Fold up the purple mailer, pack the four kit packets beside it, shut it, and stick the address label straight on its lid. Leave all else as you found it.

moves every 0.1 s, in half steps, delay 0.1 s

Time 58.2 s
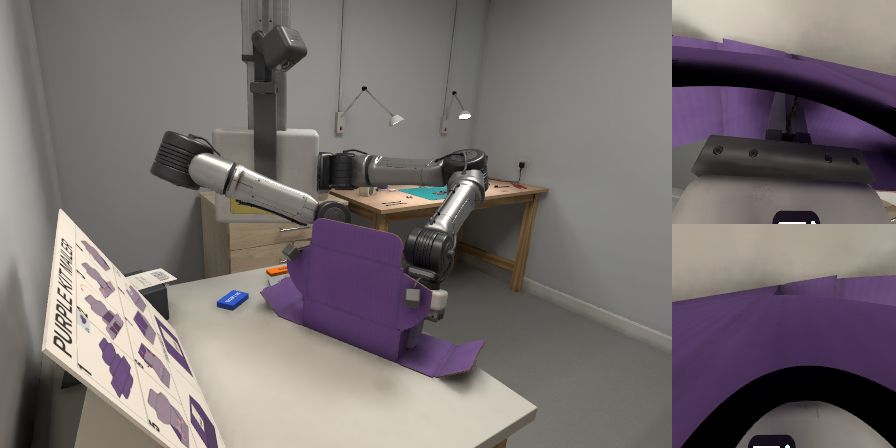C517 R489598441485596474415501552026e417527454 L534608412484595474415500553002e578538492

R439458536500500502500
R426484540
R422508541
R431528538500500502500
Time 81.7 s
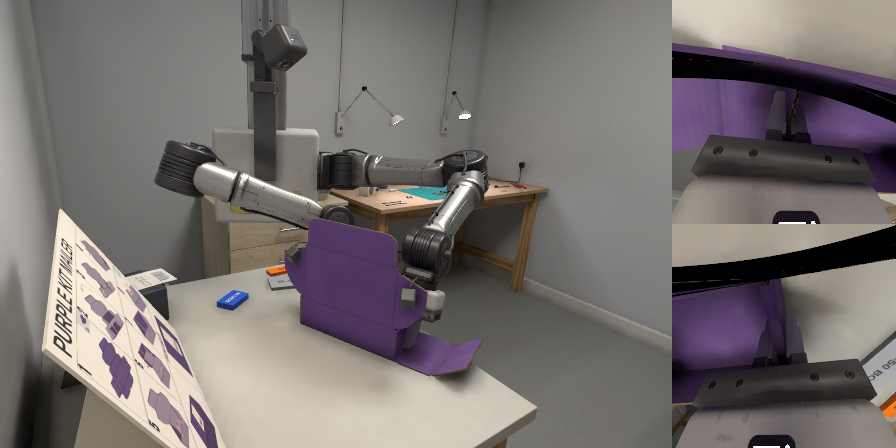C517 R490605442483595474417500555009e420536453 L532608412483595474417500555002e578538492

hold
R499498504 L499504504
hold
hold
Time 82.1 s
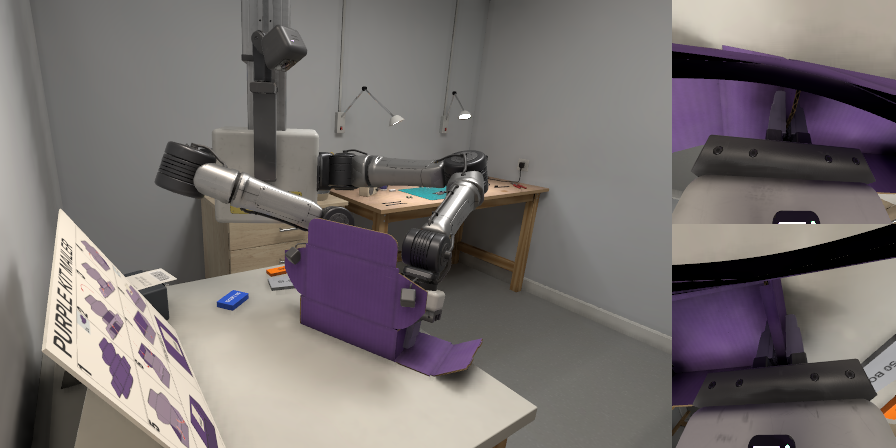C517 R490605442483595474417500555009e420536453 L532608412483595474417500555002e578538492

R500500502500500500511
hold
hold
hold
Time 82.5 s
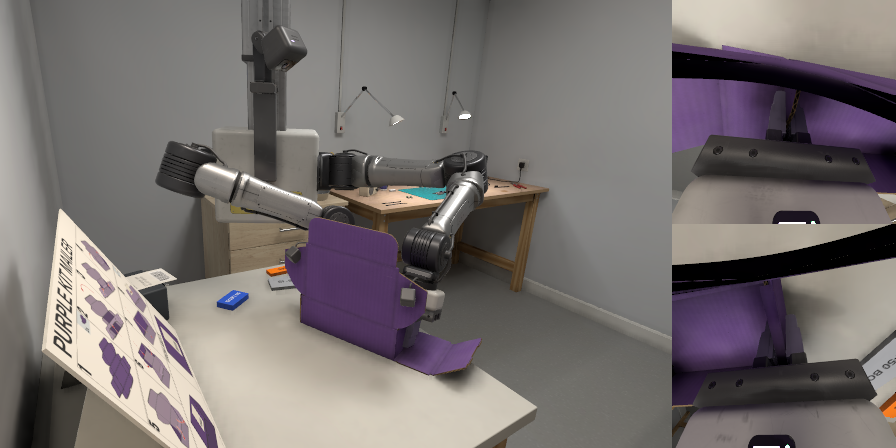C517 R490605443482595474417500555009e420536453 L532608412482595475417499555002e578538492

hold
R500502500
R498504500
R498512499501500498500
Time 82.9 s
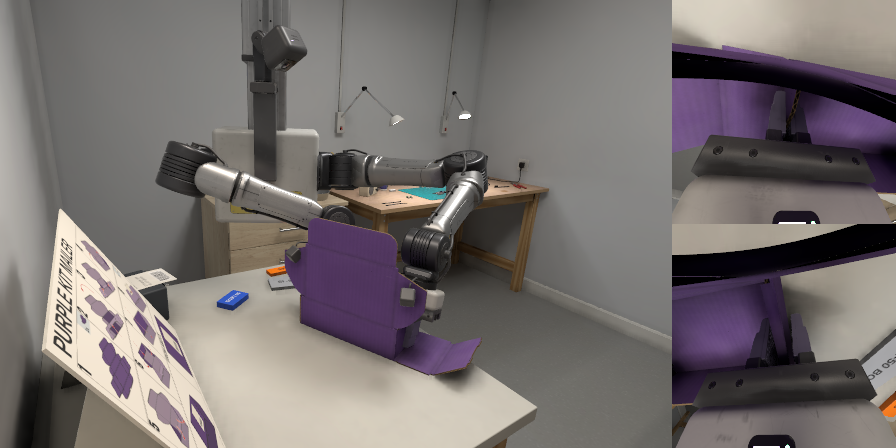C517 R490605443482595474417499555020e420536453 L532608412483595474417500555002e578538492

R498522499502498500500
R496530499503498503500
R494532501504500507500
R494532501
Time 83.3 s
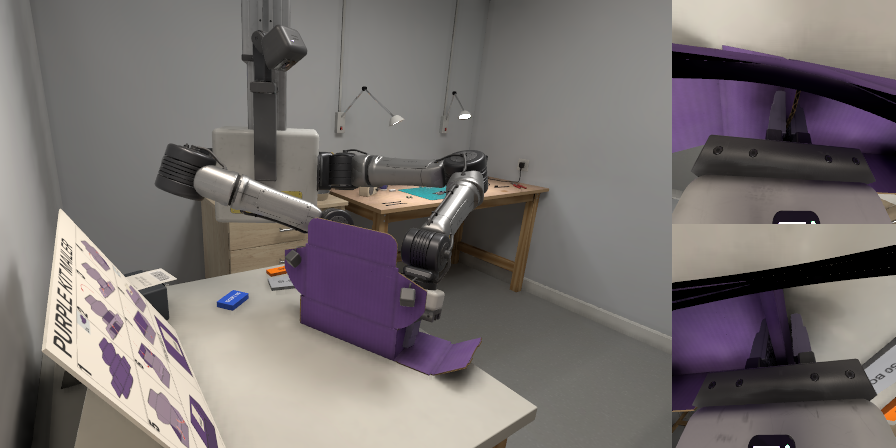C517 R490607443483596476416499554020e420538453 L532608412483595474417500555002e578538492

hold
R496520499494500501500
R497512497492502500500
R497510497
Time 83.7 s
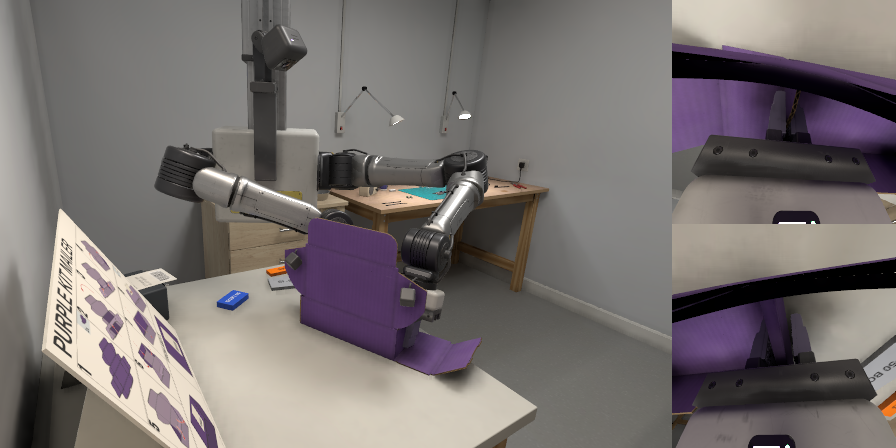C517 R490607443484596477416499554020e419538453 L532608412483595474417500555002e578538492

R496510499495500503500
R496512499
hold
R496512499497502503494 L500504502500500500523
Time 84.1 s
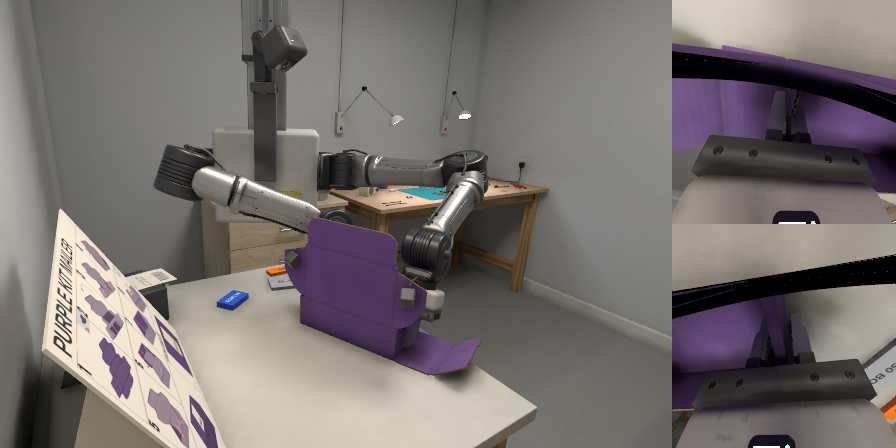C517 R490607443484596476416500554020e419538453 L532608412483595474417500555002e578538492

hold
hold
hold
hold
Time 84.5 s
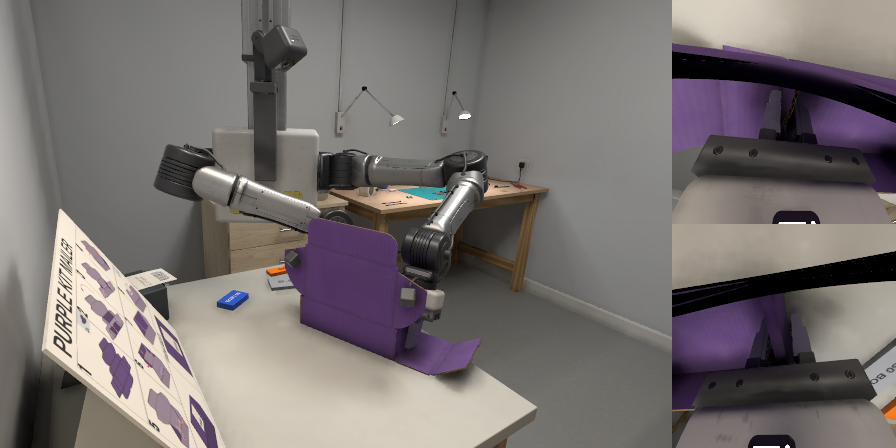C517 R490607443484596476416500555014e419538453 L532608412483595474417500555020e578538492

R496512499499500502495
hold
R498512499497500503497
hold
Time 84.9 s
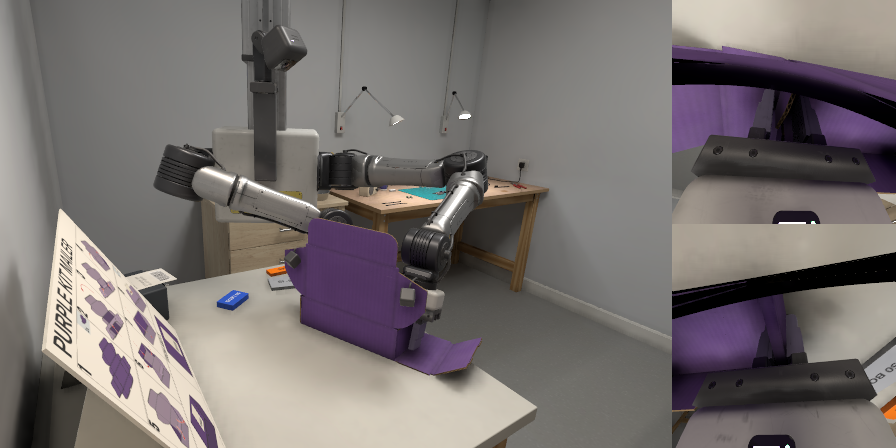C517 R490607443484596476416500555009e419538453 L532608412483595474417500555025e578538492

hold
L501494504
L508454514
L521416517500500500524
L542410493e513468526
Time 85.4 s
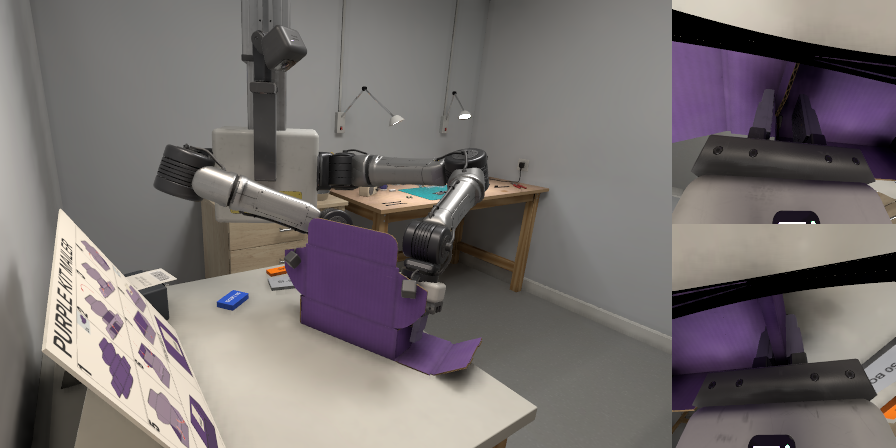C517 R490607443484596476416500555009e419538453 L534599415483595474417500555025e580535496

L559434464e499480504
L572468442e487498483
L577502437e483516473
L572528444e480522470
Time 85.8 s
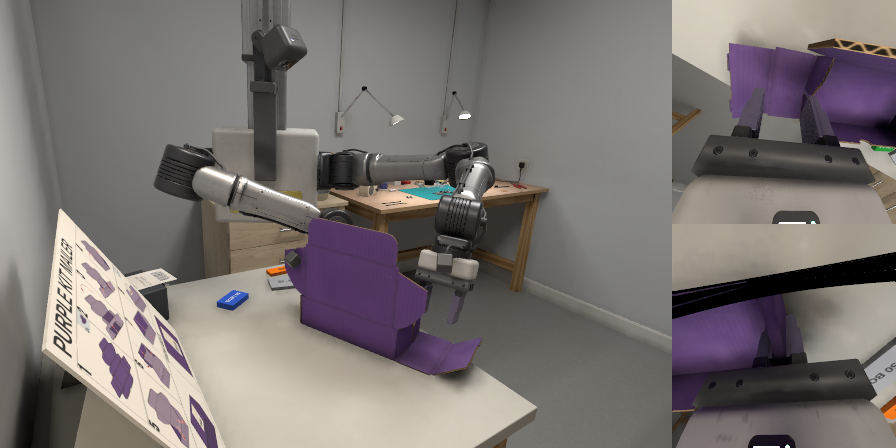C517 R490607443484596476416500555009e419538453 L548591404483595475417500555049e578534494

L560538460
L534526479
hold
hold
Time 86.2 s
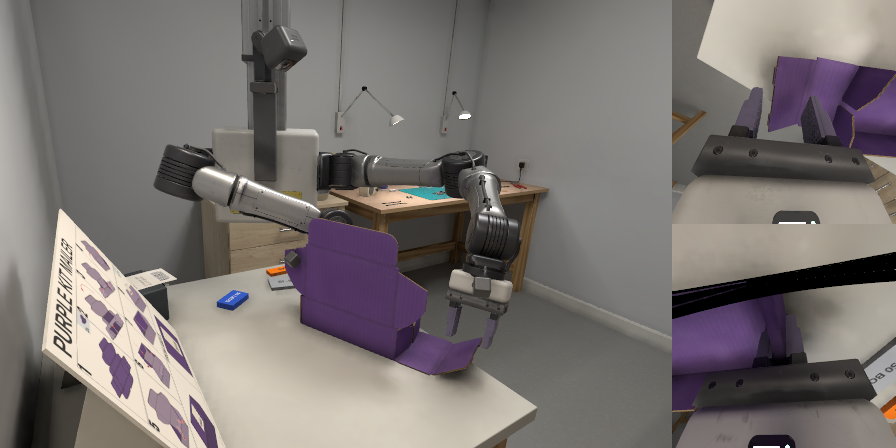C517 R490607443484596476416500555009e419538453 L556596399483595475417500555049e576538490

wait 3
L500500498
L499500496
hold
hold
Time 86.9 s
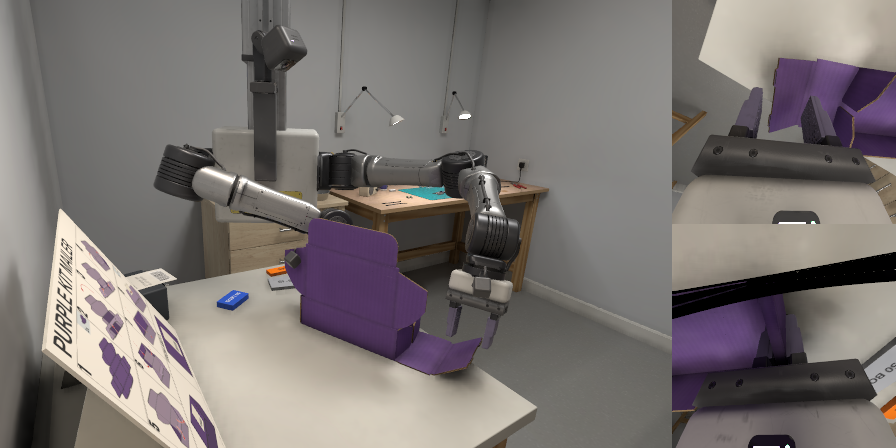C517 R490607443484596476416500555009e419538453 L556596398483595474417500555049e576538490

hold
L500520502
L503538503500498500500
L503544505
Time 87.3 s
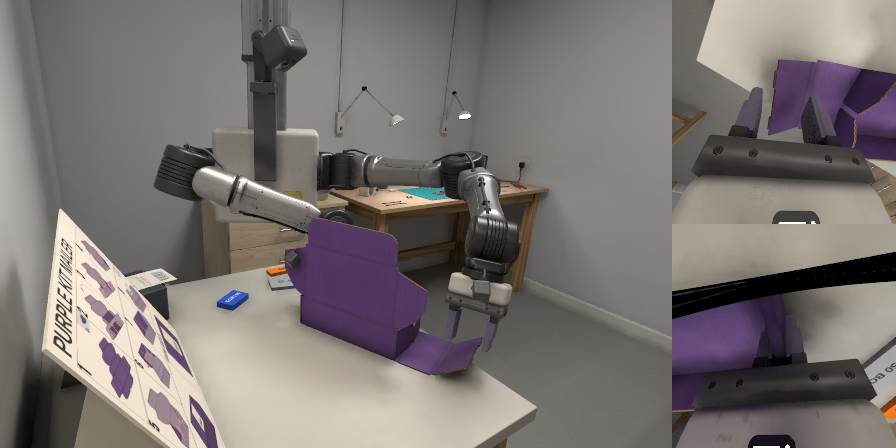C517 R490607443484596476416500555009e419538453 L556598398483595475417500555049e576538490

L498532507498498500494
L469500523
L444474537
L454474530
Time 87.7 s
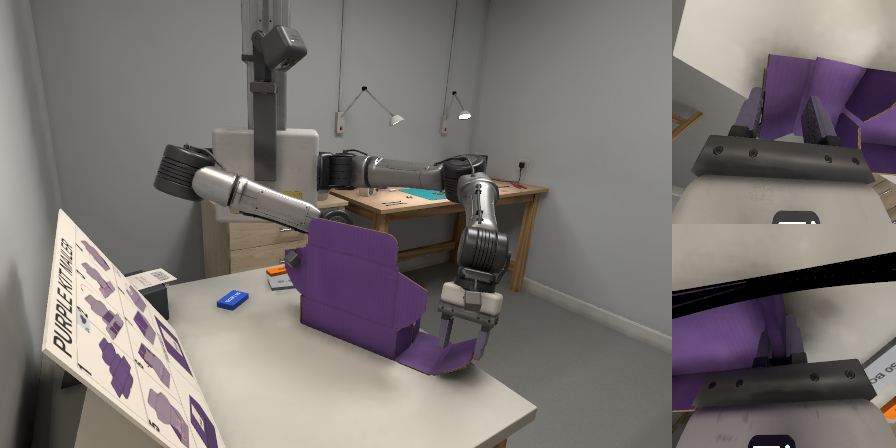C517 R490607443484596476416500555009e419538453 L553601401484595473416501554047e577540491

L479496516502502501494
hold
L499506504502500500494
hold
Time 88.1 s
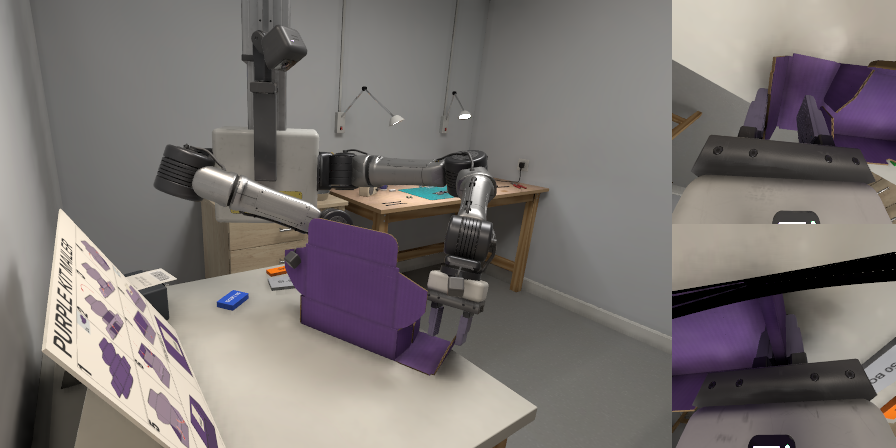C517 R490607443484596476416500555009e419538453 L549599404484595473416501555032e579538493

L500504502500500500494
L500502502500500502500
L500502502500500502494
hold
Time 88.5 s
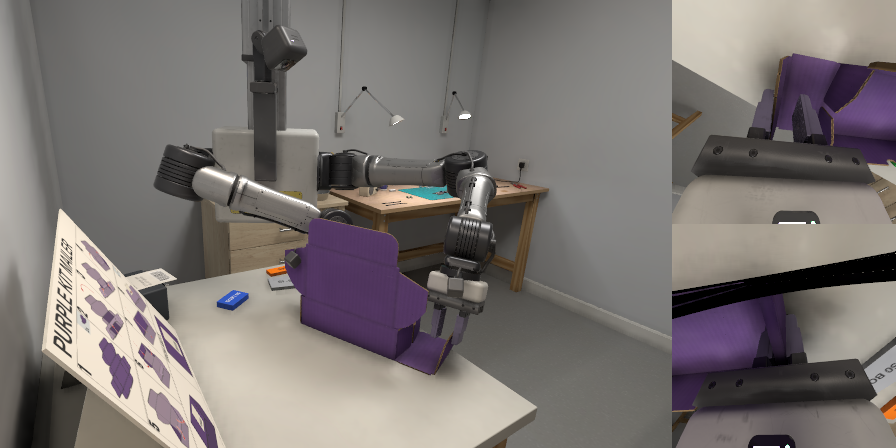C517 R490607443484596476416500555009e419538453 L549599404483595474416500555022e579538493

L500502502500498500494
hold
L499500502500500500495
hold
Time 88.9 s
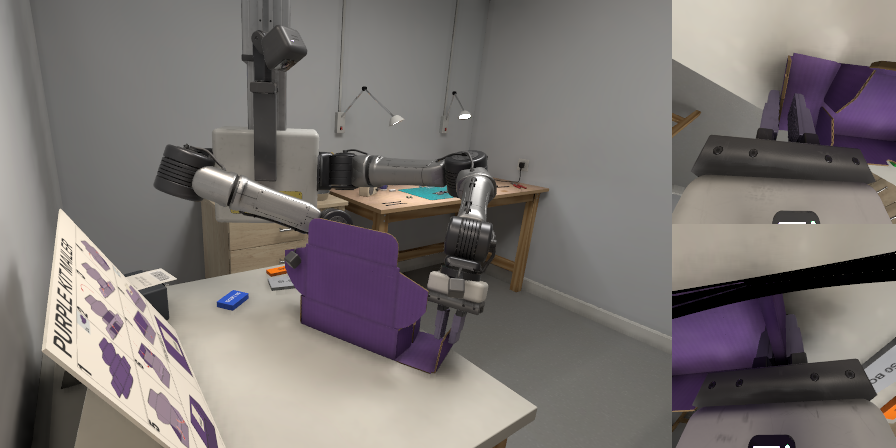C517 R490607443484596476416500555009e419538453 L549599404484595474416500554010e579538493

L498502500500500500497
hold
L498502500500500500497
hold
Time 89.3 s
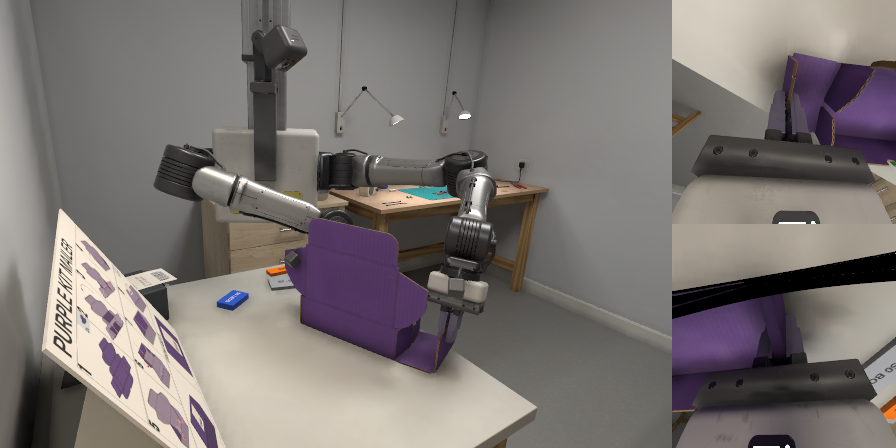C517 R490607443484596476416500555009e419538453 L549599404484595474416501554003e579538493

L497490503e498486499
L493472504500500500504
L486456510
L475450515
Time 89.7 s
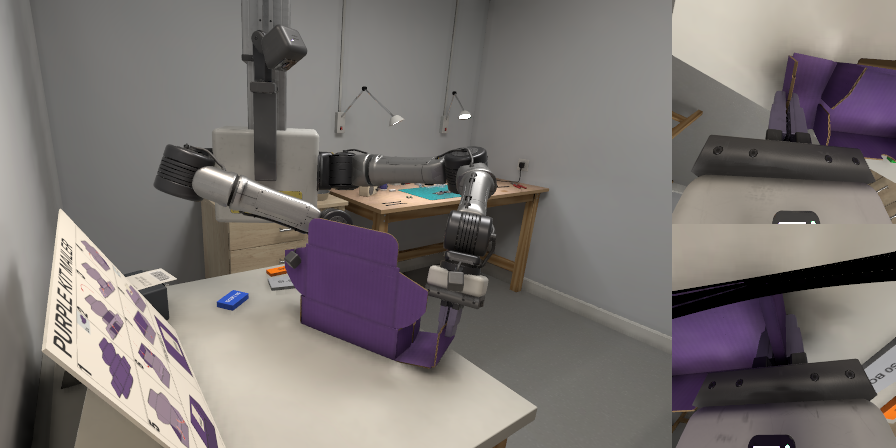C517 R490607443484596476416500555009e419538453 L548594405484595473416501555002e579535494

L466450521
L458458527
L451468533
L447480534
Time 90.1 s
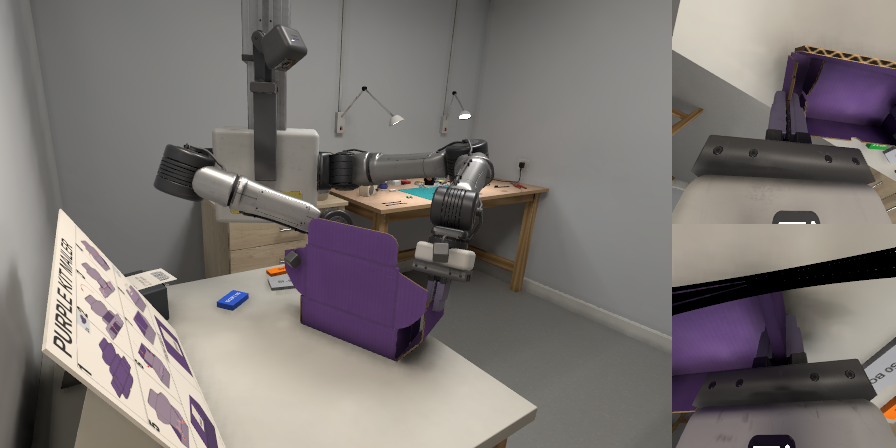C517 R490607443484596476416500555009e419538453 L542585409485595473416502555002e579531496

L458492527503500503528
L477500516
hold
L497504503
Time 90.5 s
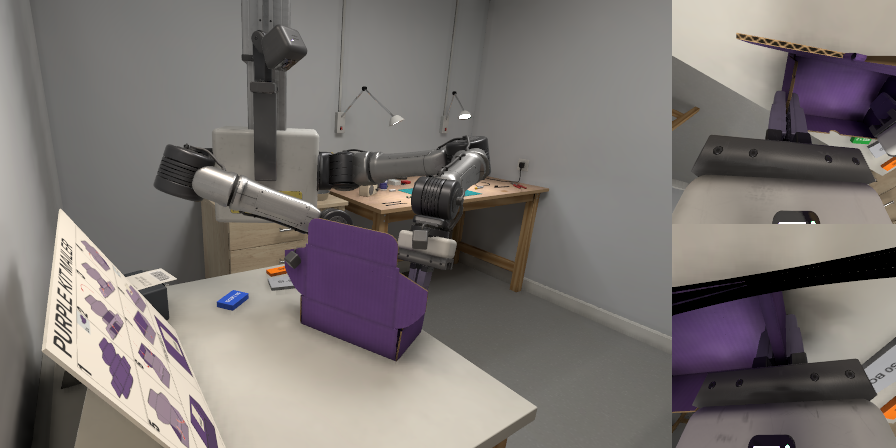C517 R490607443484596476416500555009e419538453 L535583413484595473416501555002e580529497

hold
hold
hold
hold
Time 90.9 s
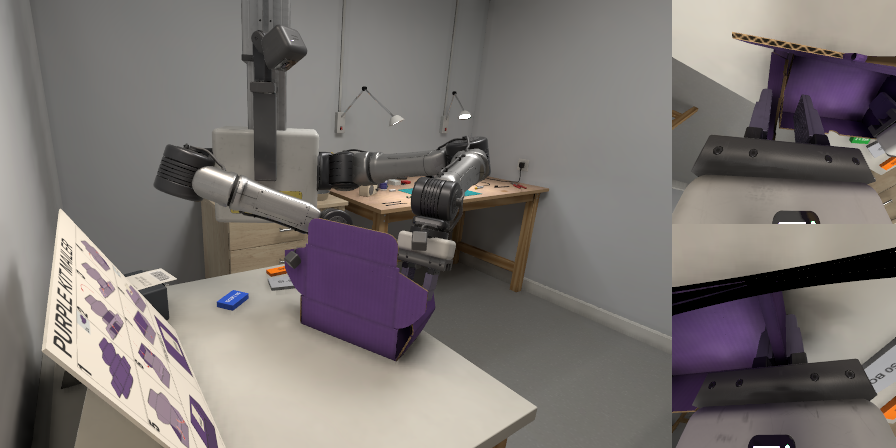C517 R490607443484596476416500555009e419538453 L535583413483595474416500555030e580529497

L500494500500500500519
L500480500e499488502
L507464496e497480503
L521452486
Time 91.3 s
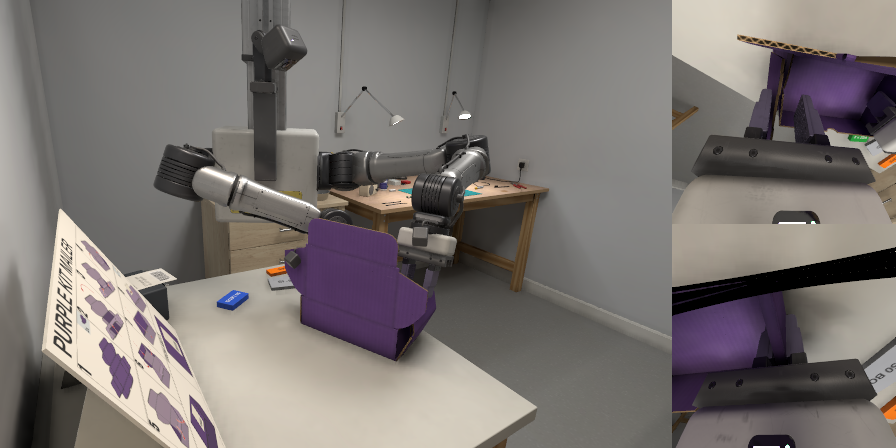C517 R490607443484596476416500555009e419538453 L535579413483595474416500555033e580527498

L539460475
L552484468
L560506462
L562512459
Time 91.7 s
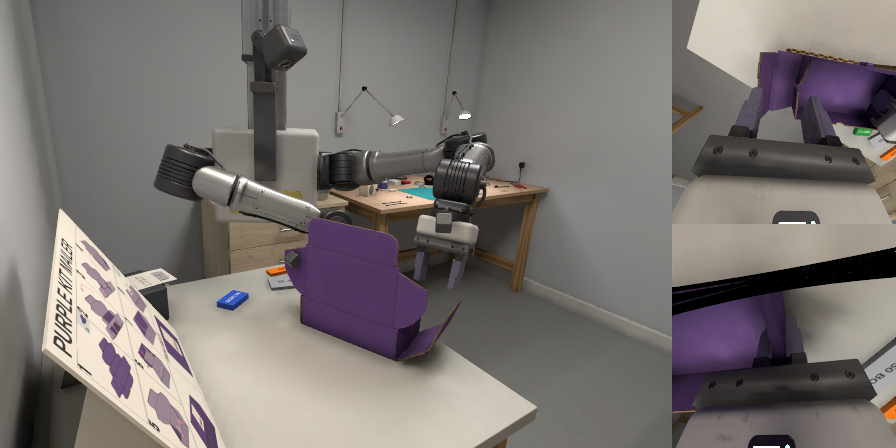C517 R490607443484596476416500555009e419538453 L545575406483595474416500555049e578528496

L550510469
L525506485
hold
hold
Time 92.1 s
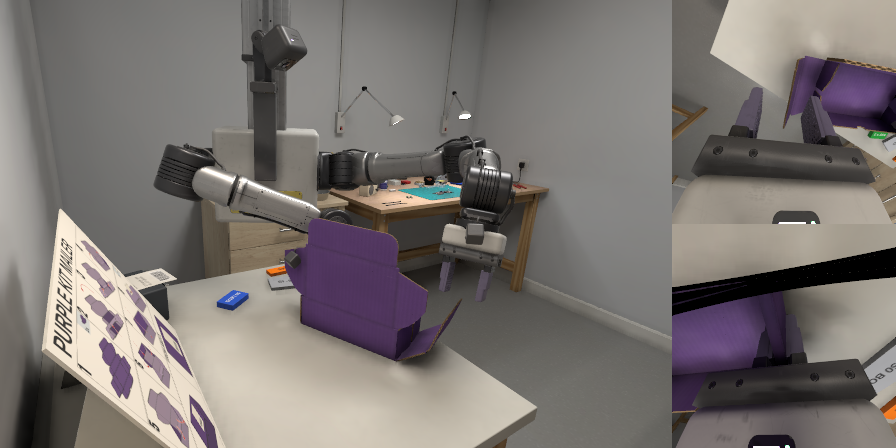C517 R490607443484596476416500555009e419538453 L552576402483595474416500555049e577529494

L532528481e493510489
L559554466500498500500e488528476
L543564476e491530482
L504558499
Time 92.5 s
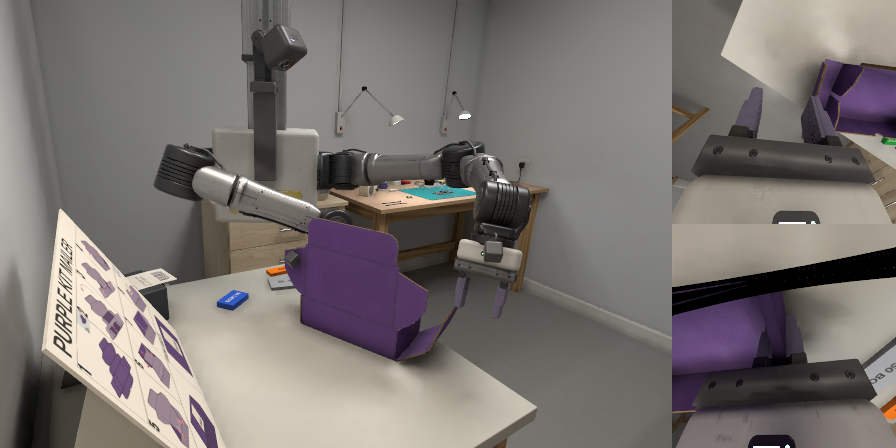C517 R490607443484596476416500555009e419538453 L560585397483595474416500554049e576534490

L470540520501500504500
L449520534504500509500
L440508538507500513500
L438508541510500514500
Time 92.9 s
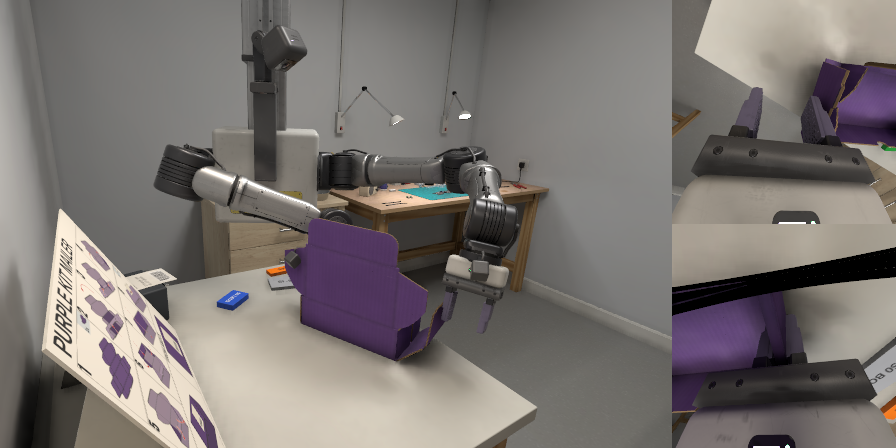C517 R490607443484596476416500555009e419538453 L551590403478595477416494554049e578535493

L440510538514500521500
L440512538518500528500e505512503
L442514538520500530500e502510501
L443514535520500528500
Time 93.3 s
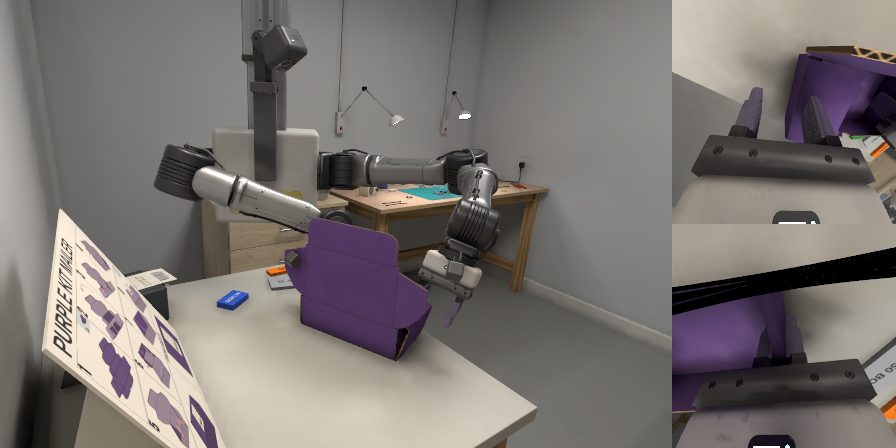C517 R490607443484596476416500555009e419538453 L539591411462592487419474552049e579537494

L447514534511500518500
L452514531503500505500
L468518521493500487500
L487522507483500475500
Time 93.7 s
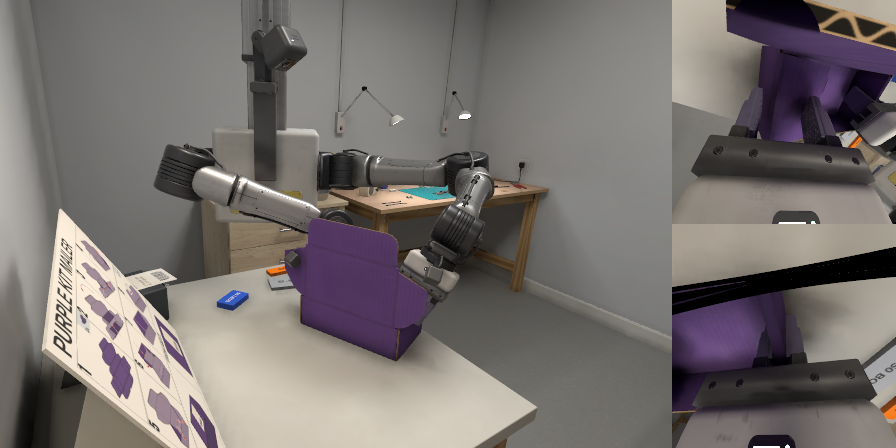C517 R490607443484596476416500555009e419538453 L530594416459590490420469551050e580538495

L500524500479500468500
L504524499479500468486
L505518497483500473500
L505516497486500479472
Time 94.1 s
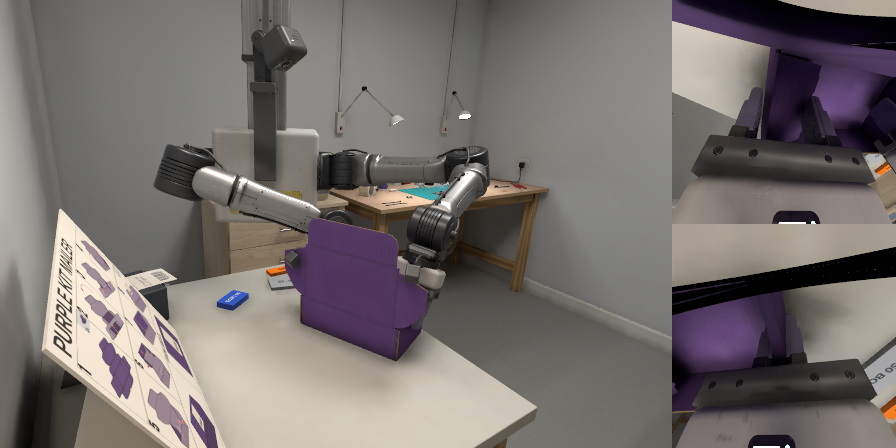C517 R490607443484596476416500555009e419538453 L531598416478595477416494553049e580535496

L507516496e495490495
L509516496499500496465e497498497
L511516495
L511516495
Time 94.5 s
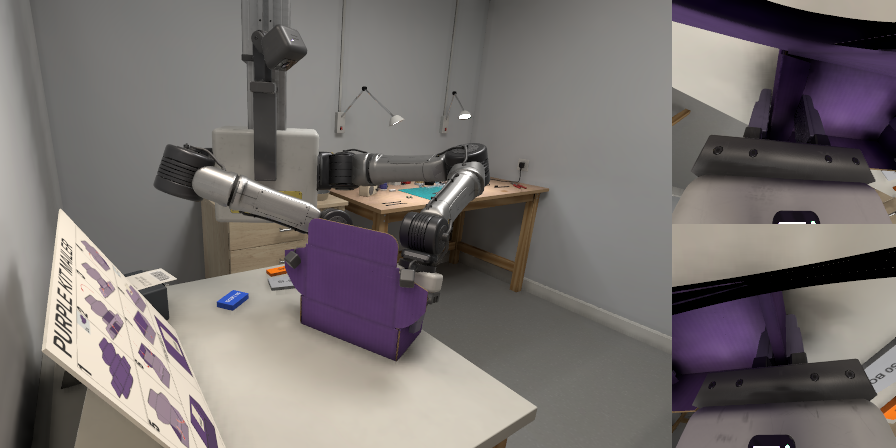C517 R490607443484596476416500555009e419538453 L532601415483595474416500554024e579534495

L507520496
L504526499
L502522501500500498485
hold
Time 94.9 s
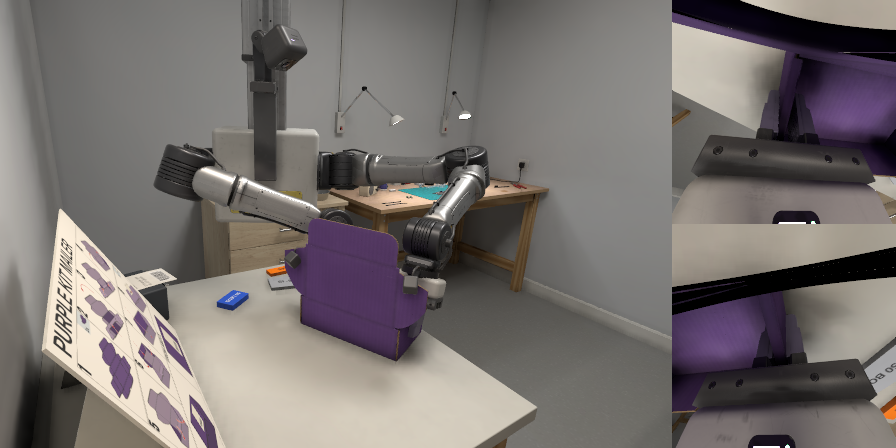C517 R490607443484596476416500555009e419538453 L533603414484595474416500554013e579536494

L499512504500500500500
hold
L499510504
hold
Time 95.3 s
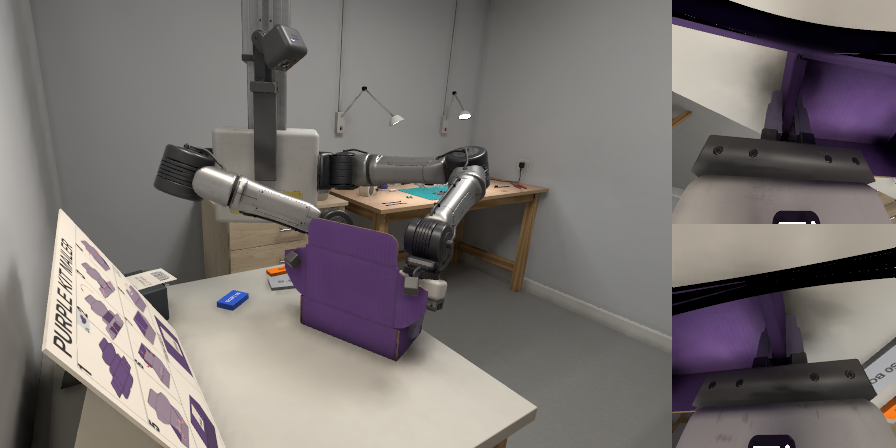C517 R490607443484596476416500555009e419538453 L534603414483595474416500554008e579536494

hold
L499520504500498500505
L500530502
L500538502
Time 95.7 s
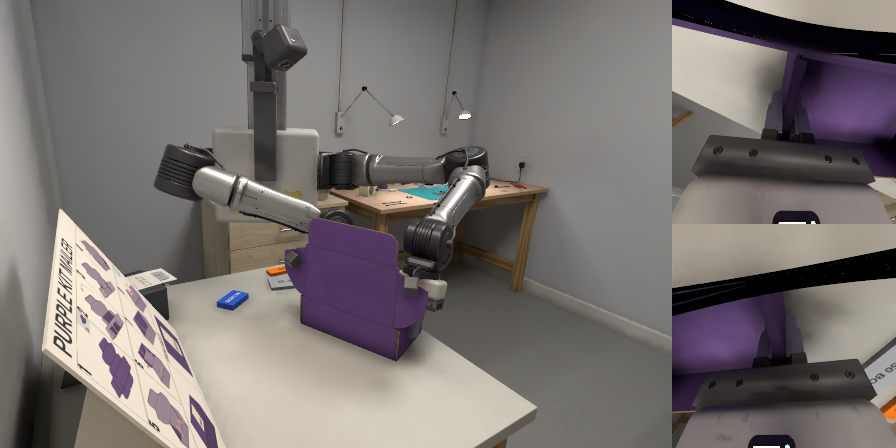C517 R490607443484596476416500555009e419538453 L534603414484595474416501555008e579536494

L500544502
L501550504
L501548504500498500505
L501544506
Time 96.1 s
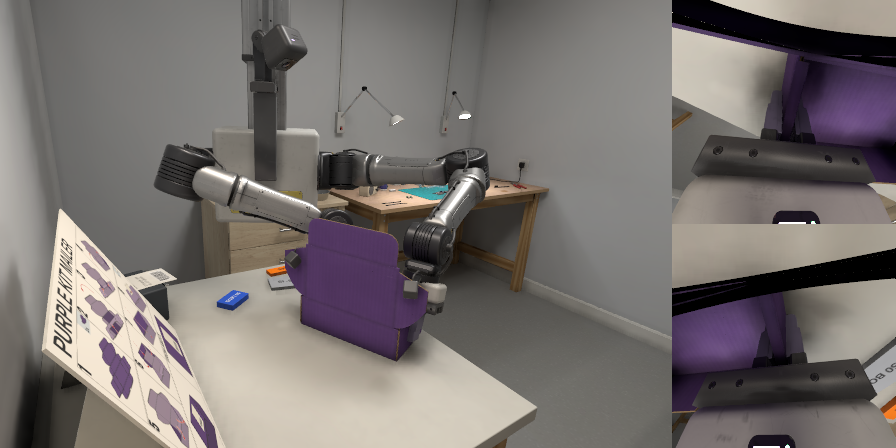C517 R490607443484596476416500555009e419538453 L534606413483595473416501555009e579537494

L501542506
L501542506
hold
hold
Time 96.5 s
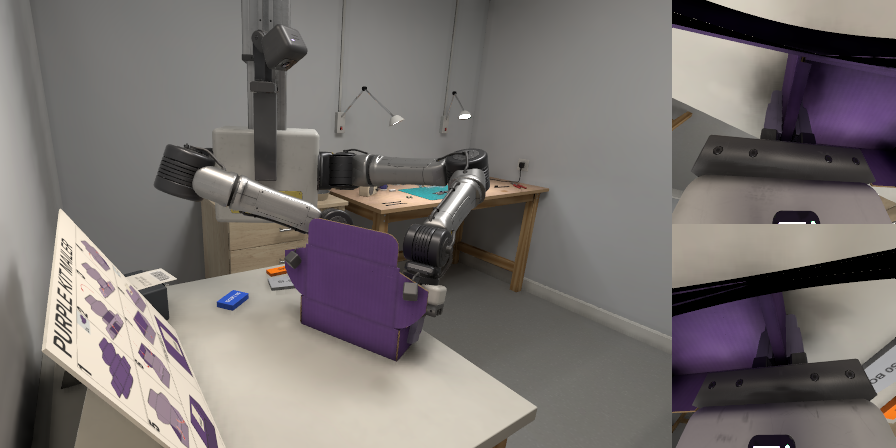C517 R490607443484596476416500555009e419538453 L534606413483595473416501555009e579537494

hold
hold
L501538506502498500511
hold
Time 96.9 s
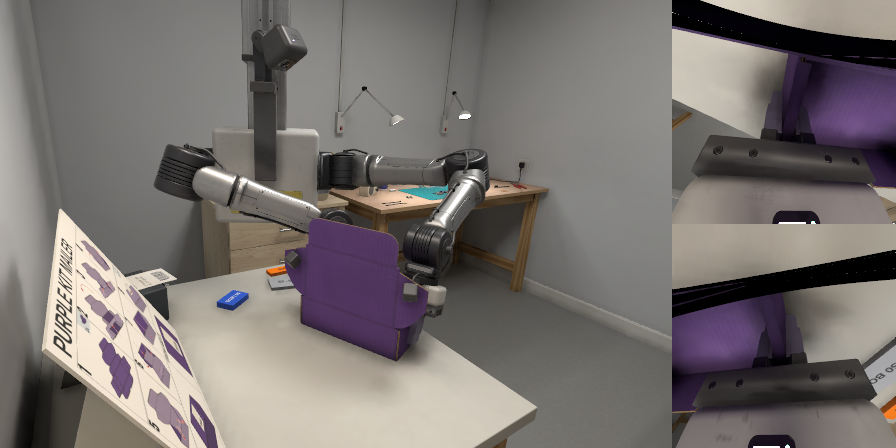C517 R490607443484596476416500555009e419538453 L534606413483595473416501555009e579538494

hold
hold
hold
hold
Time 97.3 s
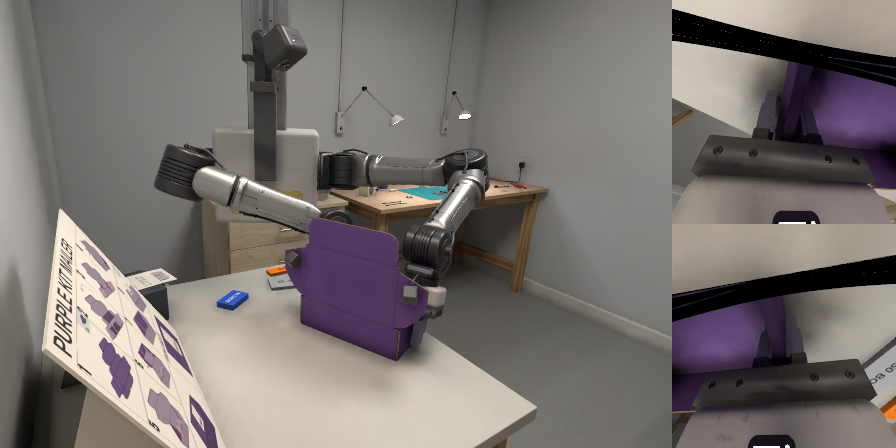C517 R490607443484596476416500555009e419538453 L534607414485596475416501554020e579537493

L499534504496500501500
L500532502493500498500
L500532502493500498500
L499532502494500501500
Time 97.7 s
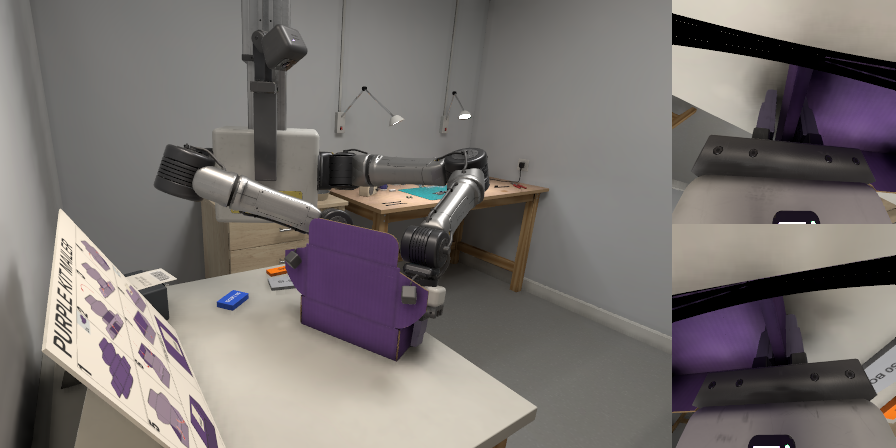C517 R490607443484596476416500555009e419538453 L534607413488596474416505554020e578537493

L497526505497500505500
L495516505501500510500e502506501
L493512506501500512500
hold
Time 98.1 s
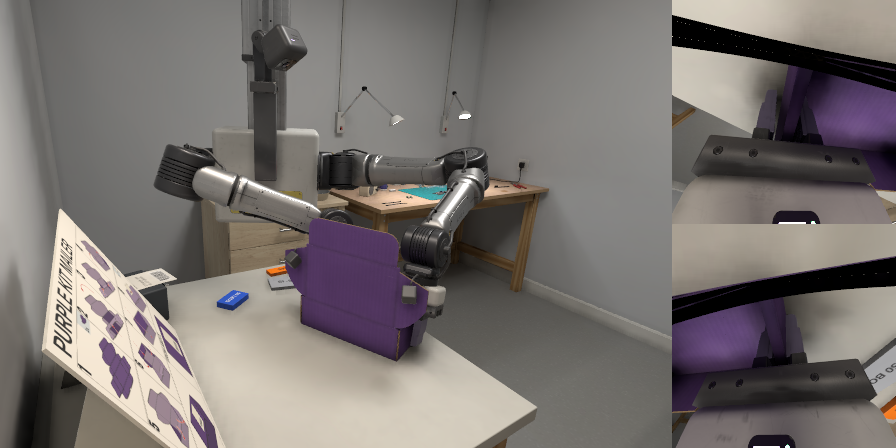C517 R490607443484596476416500555009e419538453 L534607414486596475416502554020e578537493

L497512505
hold
L499514504
L499512504499500502495
R498508500498500500500 L500506502500500500500
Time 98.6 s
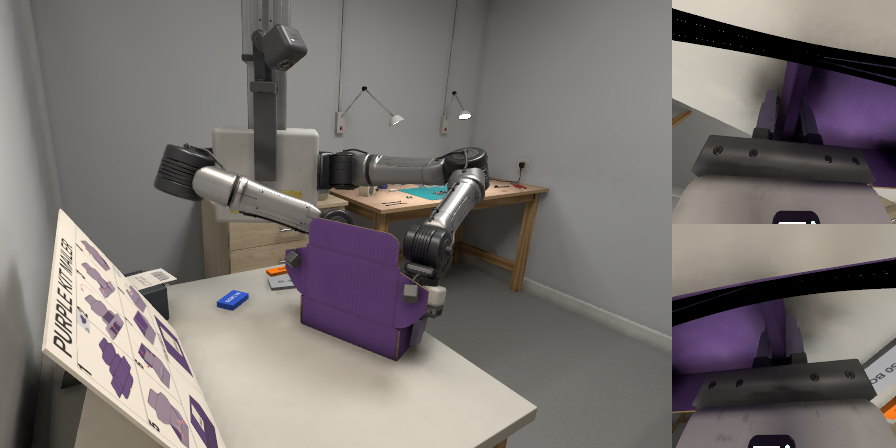C517 R490607443484596476416500555009e419538453 L534607414484595474416500554020e579537493

R499504502500500500500 L498502500
R491502504500502500500 L485500500498502500500
R477502508500504500500 L471500499498504500495
R459502509500508500500 L451502496500508500500
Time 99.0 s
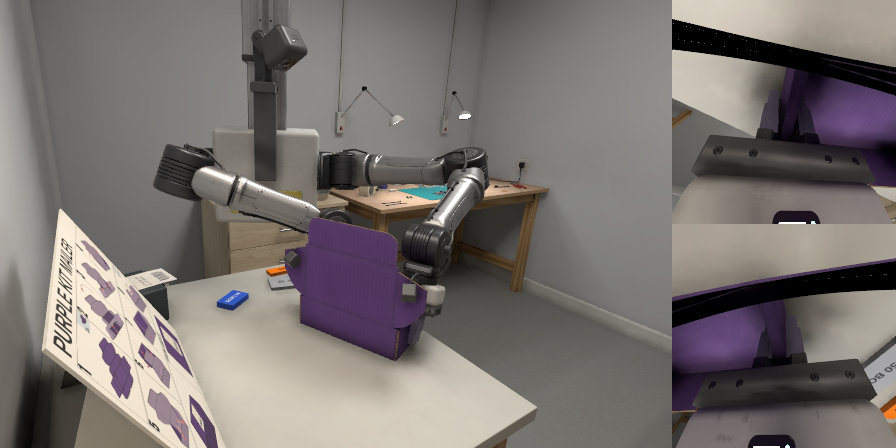C517 R489607443484596476417500555009e419538453 L532606414484595474416501555011e578537493

R449502509500510500500 L438502493500510500497
R445502510500512500500 L432502493500512500500e468494465
R447502512500512500500 L434502494500510500500e469492469
R459502509500508500500 L450502496500508500500e475496475
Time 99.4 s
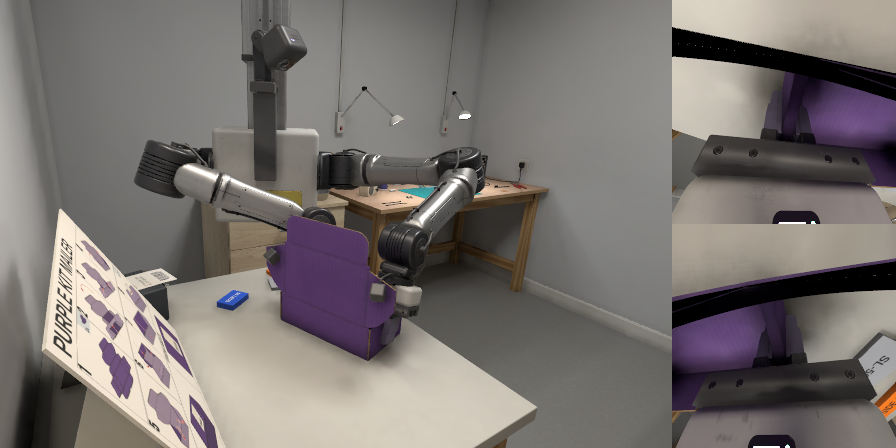C517 R477607446482596477422500562009e408535450 L518606412482595476422501562009e572536486

R475502506500506500500 L467502498500504500497e483498484
R488502503 L485502500
hold
R500502500
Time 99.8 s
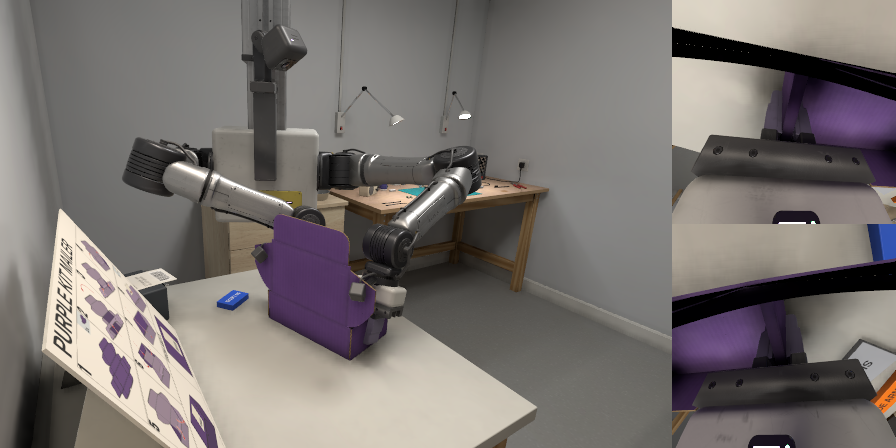C517 R474607446482596478423500564009e405535450 L514606412482595477423501564009e570535484

hold
R500502500500500500521 L500502500500500500521
hold
hold
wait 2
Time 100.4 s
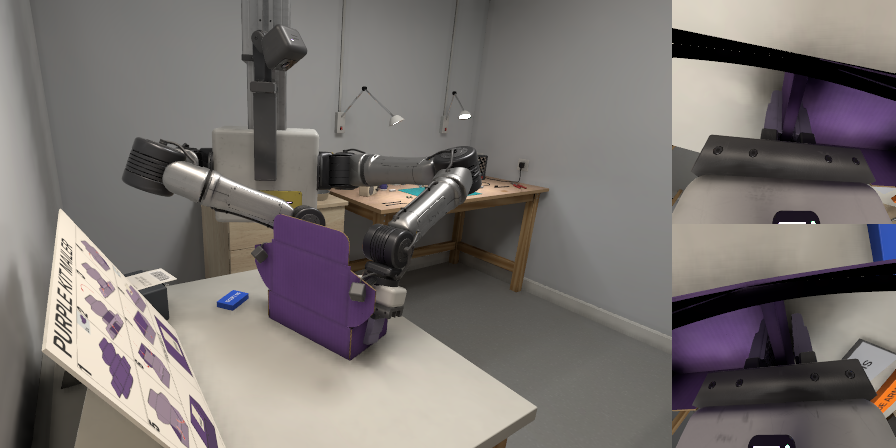C517 R474607446482596478423500564026e405535450 L514606412481595477423501564011e570535484

hold
hold
hold
R500494502500500502500 L500492502
